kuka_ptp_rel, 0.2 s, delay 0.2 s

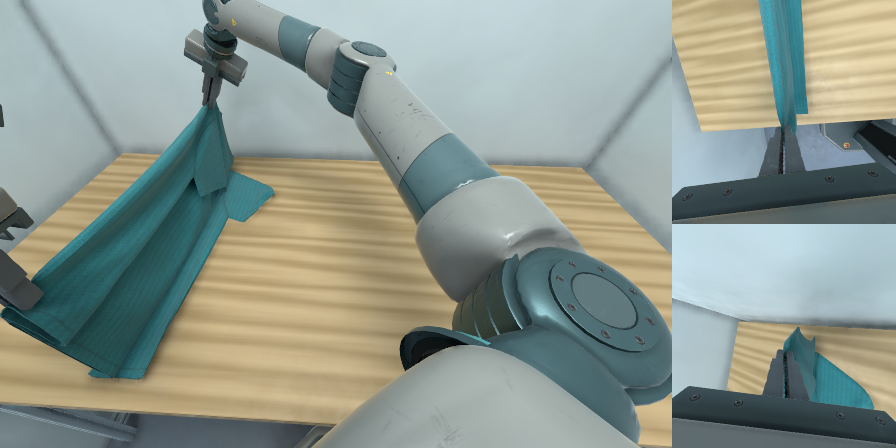R joints 98 29 -82 46 -93 68 -114, 924 -309 237, 54 18 -82, -60 -61 -52, 4. L joints 118 29 -95 118 108 -94 43, 497 115 241, 12 13 -98, -69 -70 -18, 4. Torso joints 609. Base. Head -42 45. Camera 117 -55 536, 52 -47 -71, -67 -74 0

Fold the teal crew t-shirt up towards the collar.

R: GRIP(5.5)
L: PTP_REL {A1 0.02, A2 0.12, A3 0.01, A4 0.06, A5 0.01, A6 -0.03, A7 -0.06}
L: GRIP(6.2)
